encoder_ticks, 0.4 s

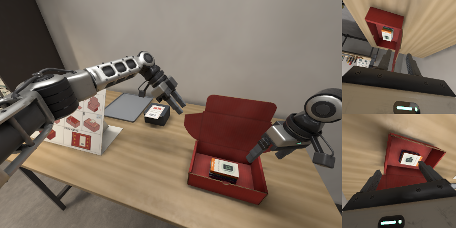R joints 102 47 -112 100 100 -64 23, 474 -183 177, 9 20 -98, -45 88 14, 101. L joints 85 27 -84 51 124 -77 -73, 587 107 233, -4 -67 -74, 100 -4 -2, 40. Torso joints 436. Base. Camera 124 22 545, 78 21 -59, 26 -97 0
3214,2585,772,3190,3183,1324,2309,101,3016,2360,1095,2627,3464,1171,1217,40,436,0,0,2048

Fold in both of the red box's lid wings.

3168,2759,845,3122,3338,1331,1711,91,3015,2359,1095,2626,3463,1171,1216,40,437,0,0,2048
